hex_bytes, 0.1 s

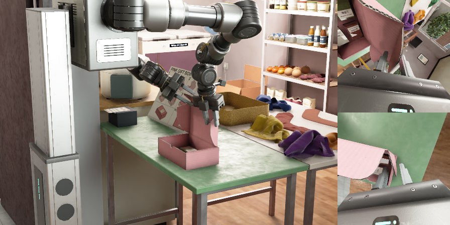R 165 527 1931, 18 95 27, 81 1 -58, 32. L 99 470 2079, 84 51 -19, 54 -78 30, 32. Base. Camera 707, 0 24 97, 100 0 0

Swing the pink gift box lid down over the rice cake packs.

7F47FB7AB800800800B5D7F280479D81E7F97DDB51800800800
